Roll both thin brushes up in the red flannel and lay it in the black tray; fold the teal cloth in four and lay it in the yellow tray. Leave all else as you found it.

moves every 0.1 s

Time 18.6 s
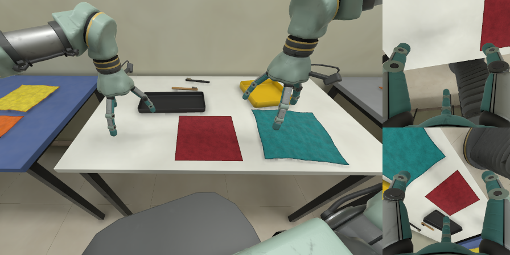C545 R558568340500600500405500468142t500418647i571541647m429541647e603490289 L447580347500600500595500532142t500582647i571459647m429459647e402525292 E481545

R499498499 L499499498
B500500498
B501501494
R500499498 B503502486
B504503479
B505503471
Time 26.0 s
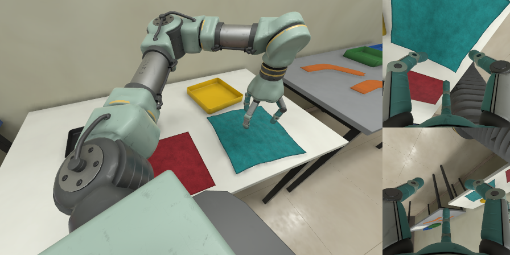C546 R619569202495588547446458573084t500444647i541524647m459524647e581522117 L549586346503600502598498479086t500556647i542476647m458476647e480533364 E552546

R494515511521494511500t500508500i489494500m511494500 L430509545501469500500t500491500
R495521521522491514500t500508500i489494500m511494500 L430508545501468500500t500502500i497502500m503502500
R497526529522487515500t500511500i489494500m511494500 L431509545500468500500t500493499i486508497m514508497
R498528537520483512500t500512500i495497500m505497500 L431509545500468499500t500497499i497502499m503502499
R499527541516481508500t500512500i496497500m504497500 L431509545501469499500t500488498i491505498m509505498
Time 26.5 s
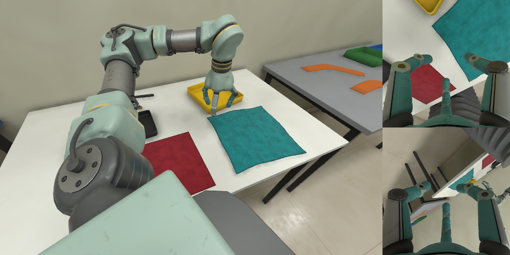C546 R617577212471566569449428547052t500459647i526515647m474515647e589540117 L520591366503600503597497526066t500546646i533481645m467481645e448540364 E552546

R500521542511480501500t500512500 L431508545501469499500t500499500i507496501m493496501
R501515539506481495500t500503499i494496498m506496498 L430508545501469499500
R503509535501483489500t500509497i486492494m514492494 L430509545501468500500t500504501
R503507532496486487500t500502499i498499499m502499499 L430509545501468500500
R504505530492487486500t500508498i494497498m506497498 L430509545501468500500
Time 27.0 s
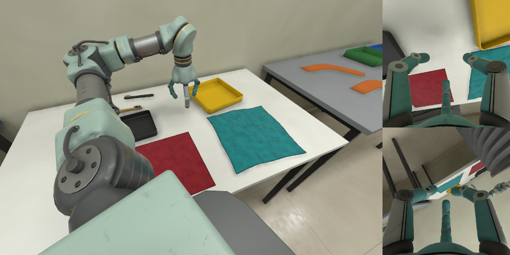C546 R618585228456563565434429525028t500472645i517509644m483509644e606565133 L490595386502600505574495567075t500546647i539477646m461477646e425548356 E552546

R504504529489489486500t500500502i507505503m492505503 L431509545501469499500
R504502528486490485500 L431509545501469499500
R504502528483491484500 L431508544501469499500
R504501528481492483500 L431508544501468499500
R504500528479493482500 L431508544501468499500
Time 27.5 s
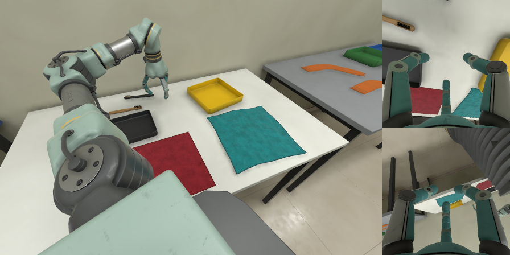C546 R620587240464583543417450526039t500472647i523514646m476514646e618566154 L461599405501600506536494593076t500546647i540477646m460477646e415552349 E552546

R504500527478494480500i501500500 L431508544501468500500
R503499526477495478500 L432508544501469500500
R503499523477496478500 L438507540502472500500
R503498520479497479500 L447506534502476500500
R503498514484498483500 L462503524502482500500
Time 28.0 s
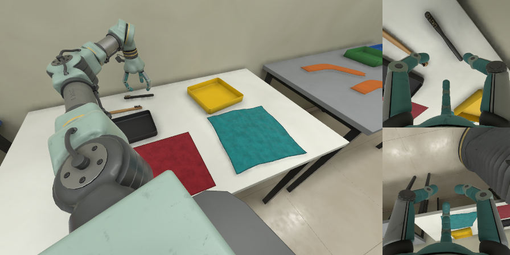C546 R622588250490599510406487530040t500472647i524514646m476514646e626553178 L433603423499600507493493599076t500546647i540477646m460477646e418551351 E552546

R502498508490499488500 L476500515501488500500
L489498507
hold
hold
hold
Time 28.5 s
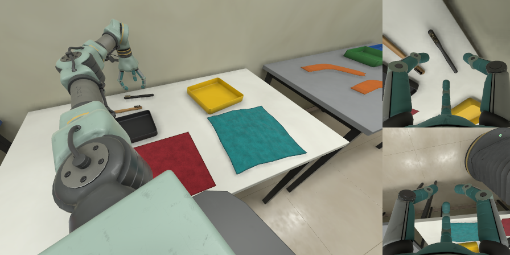C546 R623587252500600500405500530040t500472647i524514646m476514646e626548184 L427604428499600507482492598076t500546647i540477646m460477646e422551353 E552546

hold
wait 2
L501497498
R499498498
hold
L500497498
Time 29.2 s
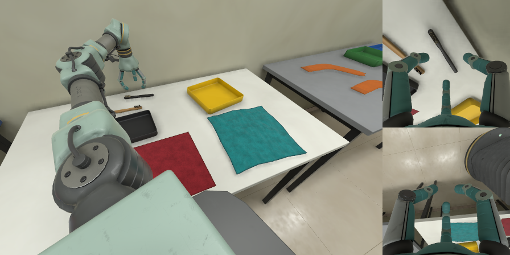C546 R623587252500600501405500530040t500472647i524514646m476514646e626548184 L427604428499600508482492598076t500546647i540477646m460477646e422551353 E552546

R500499498
hold
hold
L501511498t500492500i494504500m506504500
L501523497t500488500i490506500m510506500
L501534496t500488500i490506500m510506500
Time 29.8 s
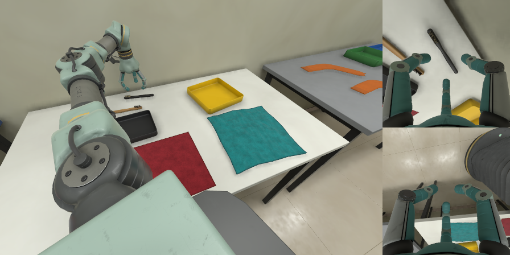C546 R623587252500600501405500530040t500472647i524514646m476514646e626548184 L427607428499600507482492598064t500539647i535480647m465480647e421551353 E552546

L501534496t500496500i496502500m504502500
L501529497t500496499i495503499m505503499
L501523497t500496500i497501500m503501500
L500518498i496502500m504502500
L500515498t500498500i497502500m503502500
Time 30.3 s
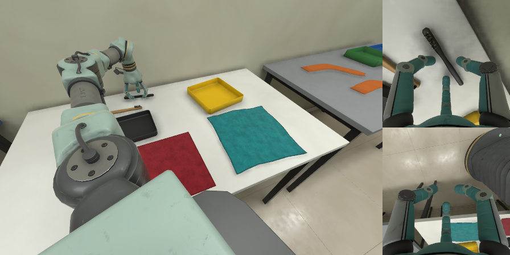C546 R623587252500600501405500530040t500472647i524514646m476514646e626548184 L428620427499600507482492598047t500531647i528484646m472484646e421553353 E552546

L500509499i498501500m502501500
Lt500497499i497502499m503502499
R499499500 Lt500493498i493503498m507504498
Lt500492498i491504498m509504498
Lt500503501i502498502m498498502
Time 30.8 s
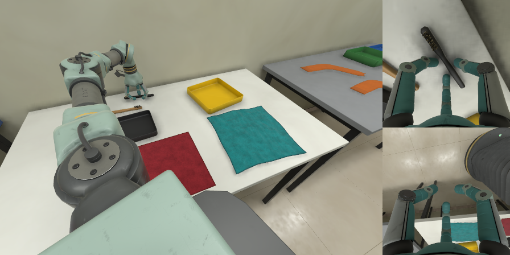C546 R623587252500600501405500530040t500472647i524514646m476514646e626548184 L428622427499600507482493598033t500524645i521488644m479488644e421554354 E552546

Lt500501502i502499503m498499503
L499499499t500492502i496503503m505503503
L499498500i494504502m506504502
Lt500498499i499501500m501501500
Lt500495497i493504497m507504497
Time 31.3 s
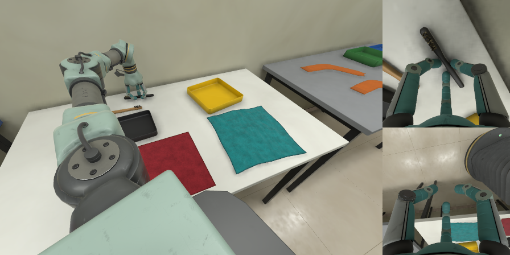C546 R623587252500600501405500530040t500472647i524514646m476514646e626548184 L428621427499600507482493598023t500519647i517490646m484490646e421554354 E552546

L499500501t500492496i491506496m509506496
Li491506496m509506496
Lt500492497i494505497m506505497
L500499499i495505497m505505497
hold
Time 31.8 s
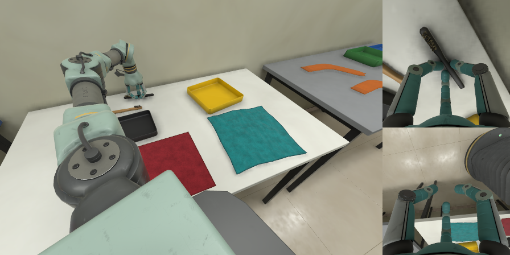C546 R623587252500600501405500530040t500472647i524514646m476514646e626548184 L428622428499600508482492598014t500518646i511492644m490492644e422554353 E552546

L500497499
L500485499
L500470498
L502455497
L506449493
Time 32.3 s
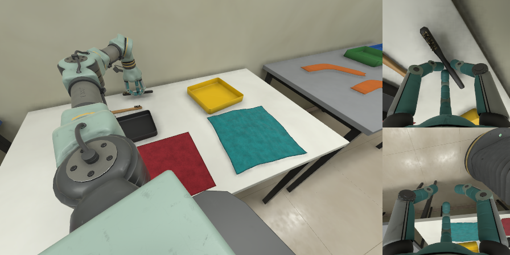C546 R623587252500600500405500530040t500472647i524514646m476514646e626548183 L428614427499600508482492598013t500518646i510492643m491492643e421552353 E552546

L520455482500501500500
L535466468499502500500
L550480456499503500500
L558489449499504500500
L562495446498504500500
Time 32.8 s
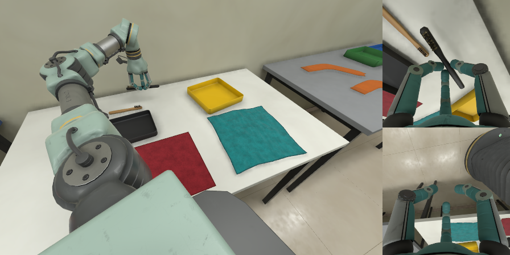C546 R623587252500600501405500530040t500472647i524514646m476514646e626548184 L442601415499600508485492599013t500518646i510492643m491492643e413552347 E552546

L563497445498504500500
L563498445497503500500
L563498445498503499500
L563498445498503499500
L563498445498504499500
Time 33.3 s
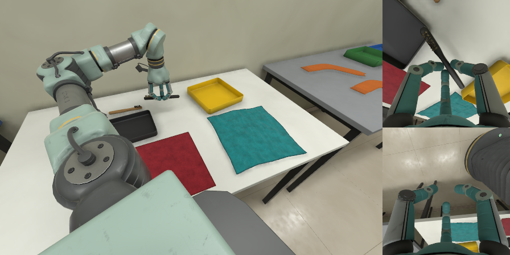C546 R623587252500600501405500530040t500472647i524514646m476514646e626548184 L469600392499600506490494599013t500518646i510492643m491492643e413552348 E552546

L563498445497504499500
L563497446
L563497446498503499500
L563497446498503500500
L562497445498504500500
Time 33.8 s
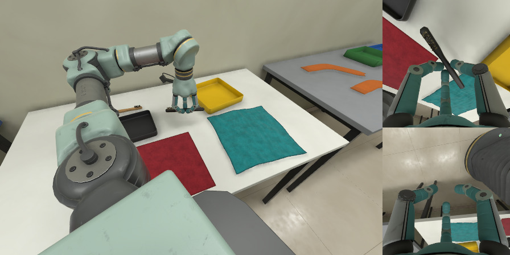C546 R623587252500600501405500530040t500472647i524514646m476514646e626548184 L496600370499600504495496600013t500518646i510492643m491492643e427550356 E552546

L562496446498504500500e561484523
L562497446498504499500e565482521
L562496447498503499500e570483518
L558497448498503499500e574492513
L553497453
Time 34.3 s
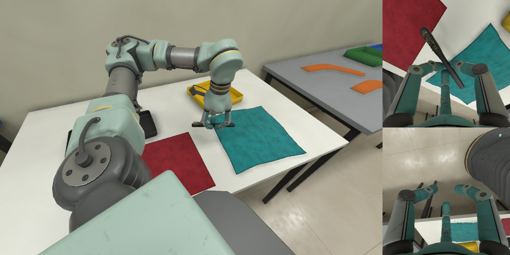C546 R623587252500600501405500530040t500472647i524514646m476514646e626548184 L522599347499600501500499600013t500518646i510492643m491492643e455545365 E552546

L541498463499502499500
L528498475
L514498487
L505498494
hold
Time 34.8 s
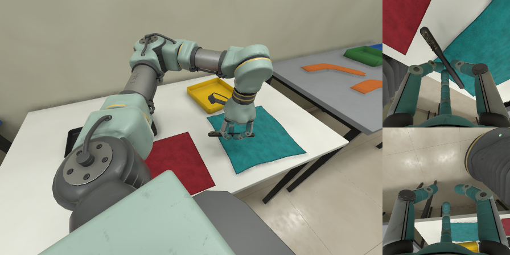C546 R623587252500600501405500530040t500472647i524514646m476514646e626548184 L534599336500600500502500600013t500518646i510492643m491492643e471544366 E552546

hold
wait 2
L499499500
L498499500
hold
hold
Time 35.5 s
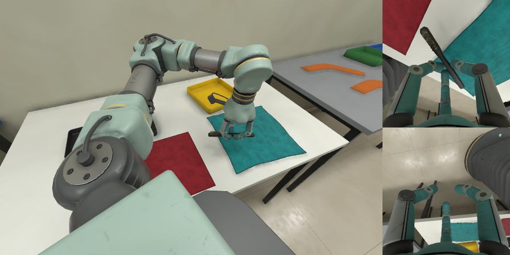C546 R623587252500600501405500530040t500472647i524514646m476514646e626548184 L534599336500600500502500600013t500518646i510492643m491492643e470545366 E552546

hold
B500500501
B496500509
B489501524
B481501543
B475501559
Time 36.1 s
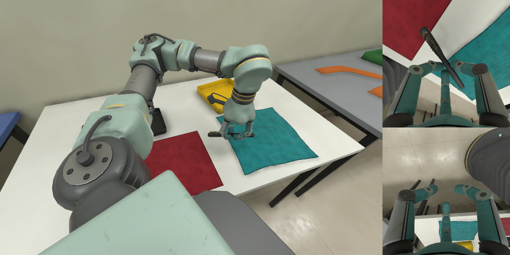C546 R622587251499600501405499530040t500472647i524514646m476514646e625548181 L533599336500600500502500600013t500518646i510492643m491492643e473544367 E552546

B470500569
B468500573
B468500572
B472501566
B477501554
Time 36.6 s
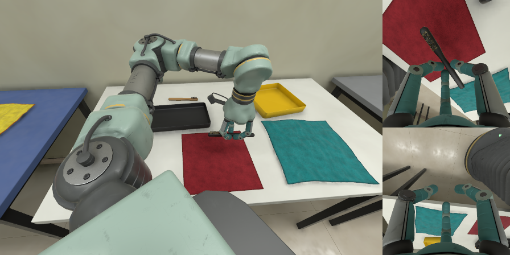C546 R623587252500600501405500530040t500472647i524514646m476514646e627548182 L534599337500600500502500600013t500518646i510492643m491492643e475545368 E552546

B484501538
B492500519
hold
hold
hold
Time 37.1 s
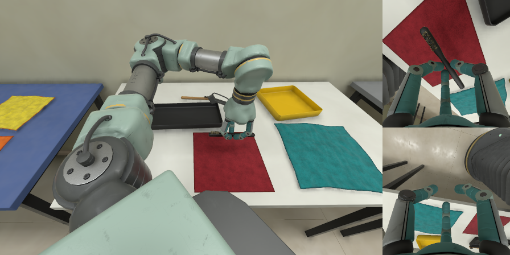C546 R623588252500600500405499530040t500472647i524514646m476514646e625548184 L534599337500600500502500600013t500518646i510492643m491492643e470545366 E552546

hold
L497498499500500500500
hold
hold
L500499499
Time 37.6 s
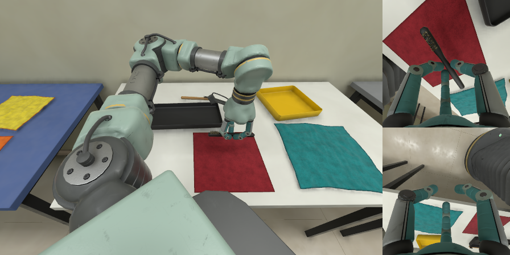C546 R623587252500600501405500530040t500472647i524514646m476514646e626548184 L534599337500600500502500600013t500518646i510492643m491492643e470545366 E552546

hold
hold
hold
L499504490
L499510479500499500500
L499520463500498500500
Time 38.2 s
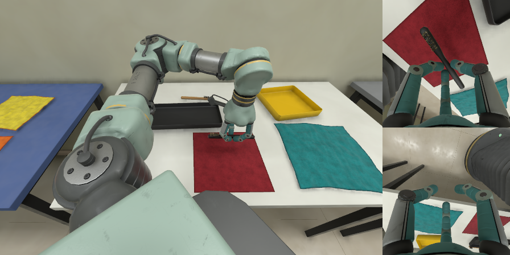C546 R623587252500600501405500530040t500472647i524514646m476514646e626548184 L534600334500600500502500600013t500518646i510492643m491492643e472546366 E552546

L499525454
L500530456500498500500
L501531466
L500531480
L499529490
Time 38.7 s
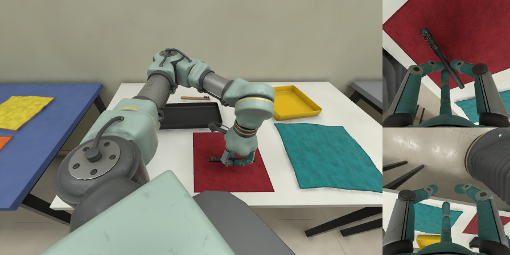C546 R623587252500600501405500530040t500472647i524514646m476514646e626548184 L534613319500600500499500600013t500518646i510492643m491492643e482555366 E552546

L497525496
L497519498
L498511499
hold
hold
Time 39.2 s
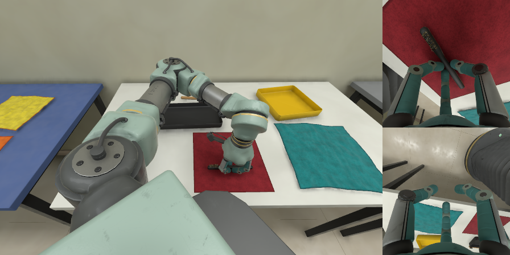C546 R623587252500600501405500530040t500472647i524514646m476514646e626548184 L533621317500600500499500600013t500518646i510492643m491492643e482560365 E552546

hold
Lt500493497i498504498m502504498
L499496500t500501499i505500501m495500501
L500486500t500516501i519492503m480492503
L501474501t500521501i528486503m472487503
L499464502t500523501i525487502m475487502
L497461507
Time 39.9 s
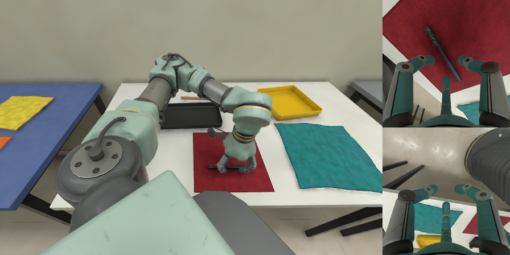C546 R623587252500600501405500530040t500472647i524514646m476514646e626548184 L534614318500600500500500600061t500539647i533481647m467481647e482556365 E552546

L491468523m493496500
L486478542
L480489561500501500500
L477495571500502500500
L476497576
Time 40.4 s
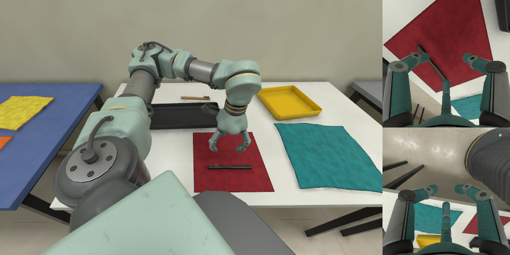C546 R623587252500600501405500530040t500472647i524514646m476514646e626548184 L528605336500600500500500600075t500545647i540477646m460477647e465549367 E552546

L477497576501502500500
L477497576501502500500
L478497575501502500500
L477497576501502500500
L477497575501502500500
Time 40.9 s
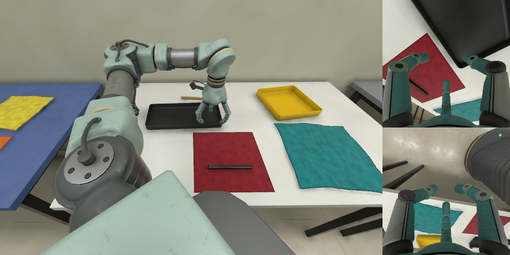C546 R623587252500600501405500530040t500472647i524514646m476514646e626548184 L519605369500600499503501600075t500545647i540477646m460477647e448548364 E552546

L477497576501502500500e497496499
L477497575501502500500e505494501
L478497575501502500500
L478497574501503500500
L480497570
